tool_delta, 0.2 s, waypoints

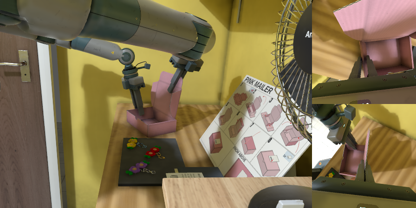R 78 254 1035, -35 89 27, 84 17 52, 2. L -56 378 1085, 25 97 -2, 52 -15 -84, 19. Base. Camera 416, 1 30 96, 100 -5 0

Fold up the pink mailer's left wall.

R497501502500500500498 L501500504517501503494 B500500500
